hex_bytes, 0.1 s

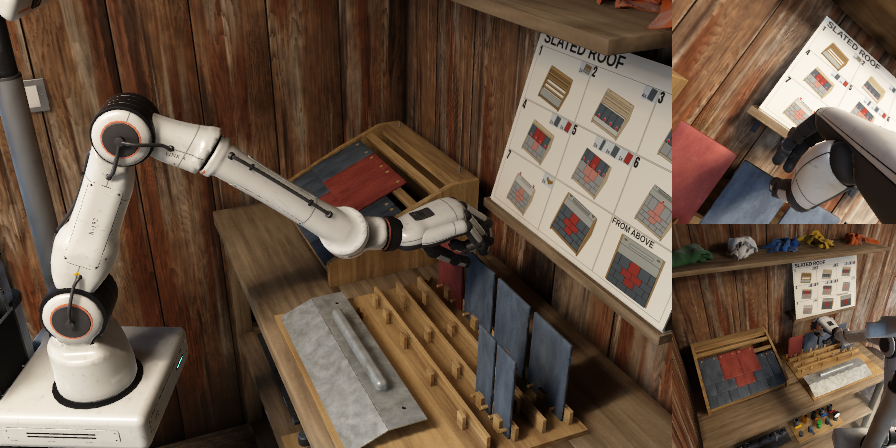R 236 722 1251, 60 77 22, 73 -64 24, 18, tips 22 47 177, 34 87 178, 9 86 178, -14 57 94, -31 55 85. Base. Camera 928, -2 46 89, 100 4 0

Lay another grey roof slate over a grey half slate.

800800800800800800DDA800800800800800800800800800800800800800800800800800800
